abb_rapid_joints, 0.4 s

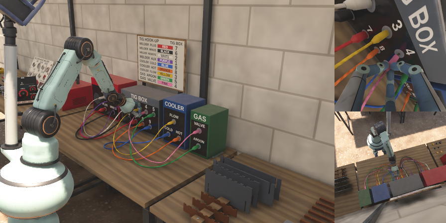R joints -16 27 113 37 -23 34, 612 125 158, 78 0 -63, 31 -87 38, 7, tips 0 -12 145, 8 5 144, -11 7 146. Torso joints 276. Base. Camera -507 -1253 782, 66 67 -33, 71 -70 1
MoveAbsJ [-15.9,27.0,113.5,36.8,-22.9,34.3], vmax, fine, tool0;
g_MoveTo 7.1;
Set_thumb [0.0,-12.4,145.2];
Set_index [7.9,4.9,144.1];
Set_middle [-11.0,6.8,145.6];
Set_torso [276.0];
Set_base [0.0,0.0,0.0];

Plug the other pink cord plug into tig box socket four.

MoveAbsJ [-15.6,27.6,112.8,36.3,-22.7,34.6], vmax, fine, tool0;
g_MoveTo 0.0;
Set_thumb [0.0,-6.8,142.9];
Set_index [7.0,4.9,144.2];
Set_middle [-5.0,-0.2,141.7];
Set_base [0.1,0.0,0.0];
